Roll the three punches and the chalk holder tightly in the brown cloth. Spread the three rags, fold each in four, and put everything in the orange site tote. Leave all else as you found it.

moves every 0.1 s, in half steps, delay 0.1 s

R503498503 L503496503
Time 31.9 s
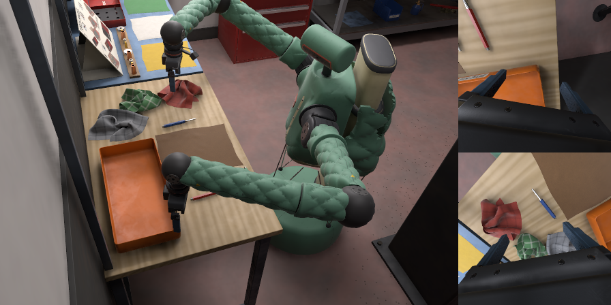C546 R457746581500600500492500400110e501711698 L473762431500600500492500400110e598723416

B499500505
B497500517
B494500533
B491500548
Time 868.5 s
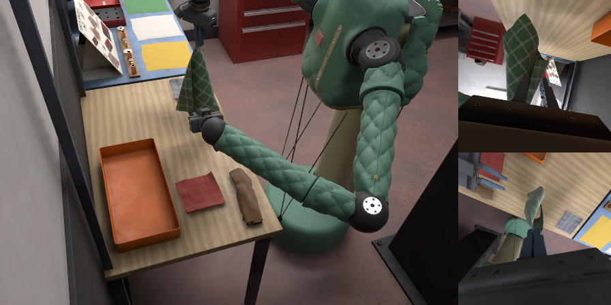C546 R482688559500600500418500558002e482630685 L483737523472542586405500469023e608725413

R507496504500530500500 L491518516506500503500
R507496504500530500500 L488518516507500504500
R507498504500530500500 L488518516509500502500
R507498507500532500500 L491520516507500501500
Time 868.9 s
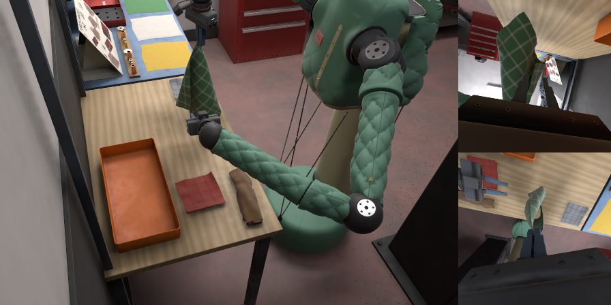C546 R483688559500600500433500574002e484627685 L480741526471537589405500469023e606730416

R507496507499530501500 L491516516506500503500
R509496505499528501500 L492514515506500503500
R507496504500526500500e501494490 L495510512
R504498504500520500500e501494490 L496506507501500501500
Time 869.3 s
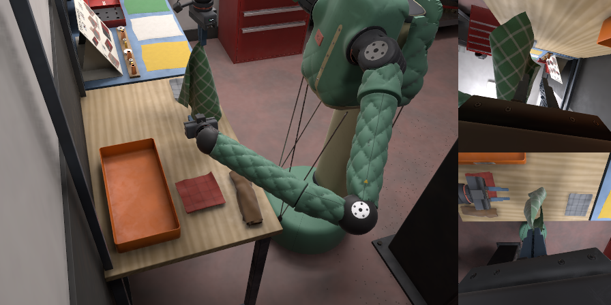C546 R485688559500600500450500587002e485625686 L478746529471532590405500469023e605735418

R503498503500510500500 L499502504501500501500
R503498503500504500500
hold
R502496504
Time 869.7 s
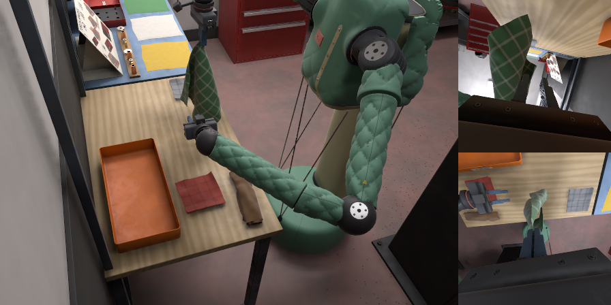C546 R485688559500600500456500590002e486623686 L478746529471531590405500469023e604737419

hold
hold
hold
L500496503
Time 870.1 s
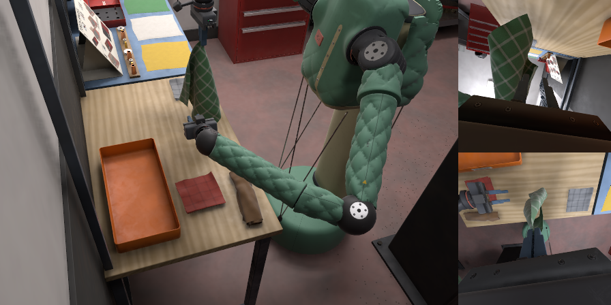C546 R485688560500600500456500590002e486623686 L478746529471531590405500469023e604737419

hold
R500498506 L500496503
hold
hold
